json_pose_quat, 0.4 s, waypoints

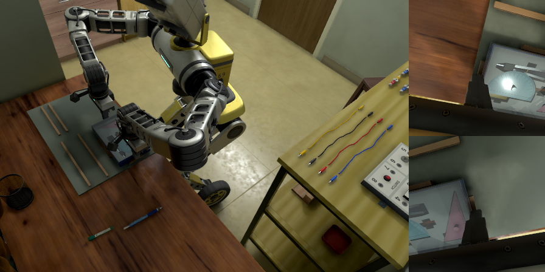R 348 -43 713, -1 -1 -100, 20 -98 1, 0. L 302 177 713, -1 1 -100, 21 -98 -1, 0. Base. Camera 444 792 1586, -36 -53 -77, -88 47 9
{"right": {"position": [0.348, -0.043, 0.713], "rotation": [0.005, 0.995, 0.101, -0.005], "gripper": 0.000}, "left": {"position": [0.302, 0.177, 0.713], "rotation": [0.003, -0.995, -0.103, 0.005], "gripper": 0.000}, "base": [0.000, 0.000, 0.000]}

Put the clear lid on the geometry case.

{"right": {"position": [0.348, -0.041, 0.711], "rotation": [0.001, 0.995, 0.101, 0.002]}, "left": {"position": [0.304, 0.176, 0.712], "rotation": [0.001, -0.995, -0.103, 0.002]}}
